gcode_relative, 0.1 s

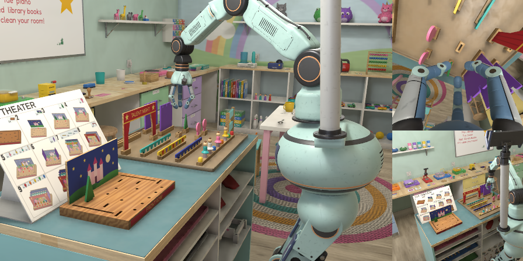R 561 -229 144, 1 1 -100, 100 0 1, 31, tips 0 -23 147, 21 12 147, -20 12 147. Base. Camera -120 1361 476, 35 -90 -25, -93 -36 2

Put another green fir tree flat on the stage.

G91 G1 X1.4 Y-16.1 Z-3.9 A0.0 B0.2 C0.0 S31.0
